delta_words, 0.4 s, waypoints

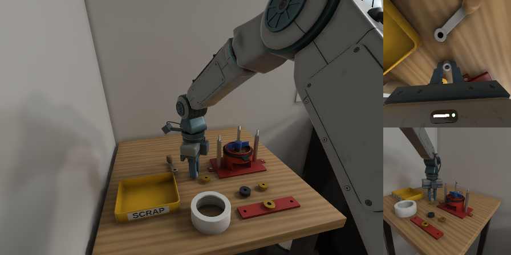R -5 392 527, 0 100 0, 30 0 95, 19. Camera 407, -1 41 91, 100 4 0

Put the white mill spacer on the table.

R right 1 down 2 away 1 tipaway 0 open 13
